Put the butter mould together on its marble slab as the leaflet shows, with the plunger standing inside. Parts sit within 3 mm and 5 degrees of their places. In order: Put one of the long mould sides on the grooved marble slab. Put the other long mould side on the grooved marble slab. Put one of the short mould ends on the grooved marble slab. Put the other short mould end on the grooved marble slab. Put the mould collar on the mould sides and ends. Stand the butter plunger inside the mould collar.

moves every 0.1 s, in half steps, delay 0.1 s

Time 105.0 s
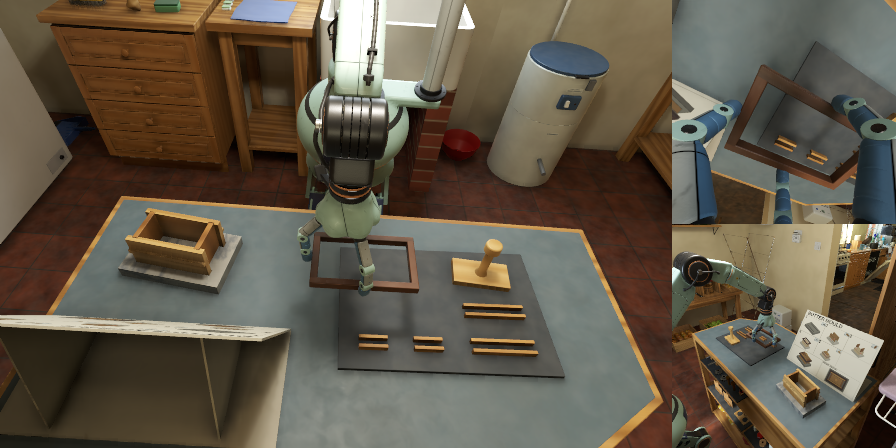C547 R497626356499600500600501494115t500440648i560532647m439533647e508525433

R376500531502508499500t500503500
R374500532501508502500i482497502
R377500532500506503500i482498502
R374500532498506501500t500502501m518497502
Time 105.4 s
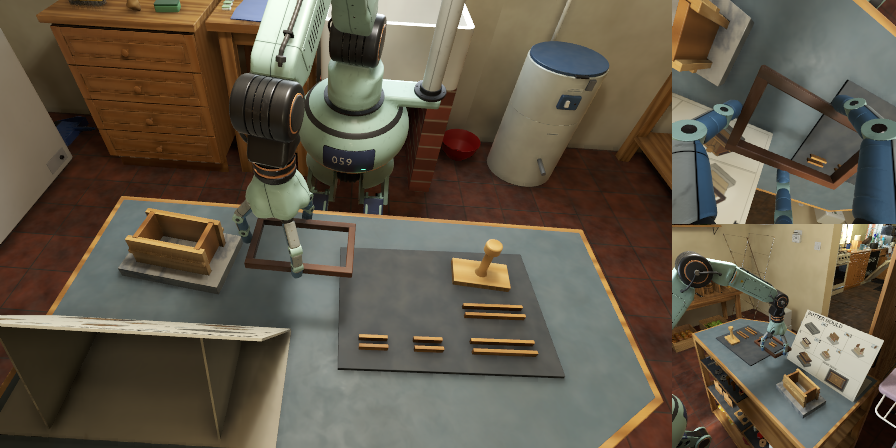C547 R473626362500600501599500489115t500440648i560533647m440533647e498524436

R376500531500506500500i480497502m519497502
R376500531501506502500t500501500
R377500532501506502500
R380500533501508502500i482498502m518497502
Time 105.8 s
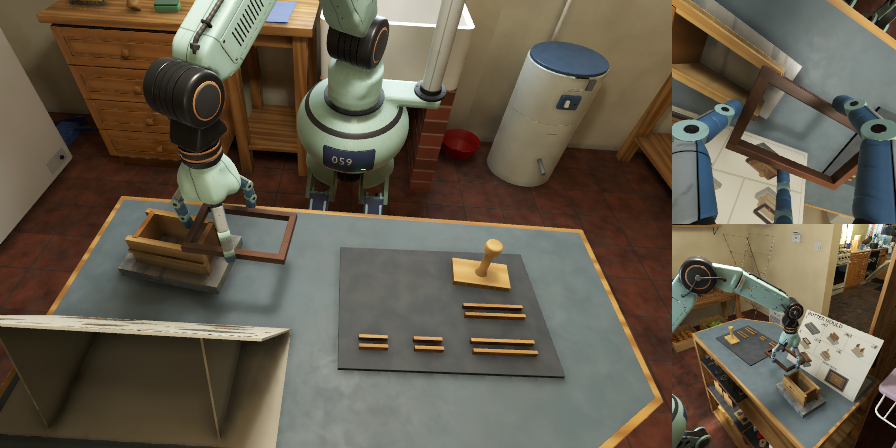C547 R446625369500600501599500485115t500440648i560533647m439534647e486528436

R386506531i482498501
R400512527498506501500i481498501m519497502
R432520519t500500501i480497501
R461524512i481498501m519498502
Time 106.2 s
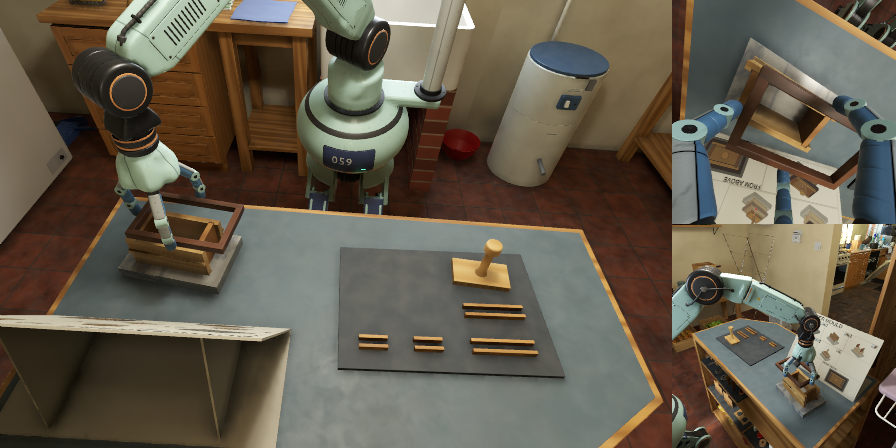C547 R422628376501600500598500480116t500440648i559534647m439534647e476533436

R485516504i482498501
Rt500504500i485492502m516492502
hold
hold
